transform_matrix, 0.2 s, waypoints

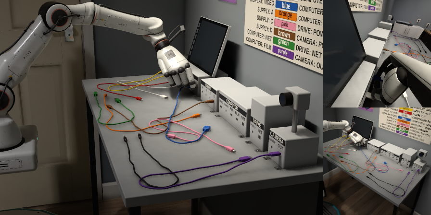R 804 68 830, 42 3 -91, 1 -100 -3, 4, tips 23 49 153, 25 85 156, 9 64 89, -15 61 79, -31 59 72. Base. Camera 263 -1632 1327, 23 92 -31, 97 -24 -1
matrix: 0.907 0.008 0.420 0.804 -0.006 -0.999 0.031 0.068 0.420 -0.031 -0.907 0.830; gripper: 0.004; thumb: 0.023 0.049 0.153; index: 0.025 0.085 0.156; middle: 0.009 0.064 0.089; ring: -0.015 0.061 0.079; little: -0.031 0.059 0.072
base: 0.000 0.000 0.000

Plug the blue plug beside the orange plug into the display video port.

matrix: 0.909 0.010 0.417 0.812 -0.002 -1.000 0.028 0.070 0.417 -0.026 -0.908 0.829; gripper: 0.000; thumb: 0.027 0.067 0.145; index: 0.030 0.064 0.145; ring: -0.014 0.062 0.079; little: -0.032 0.060 0.071
base: 0.000 0.000 0.001
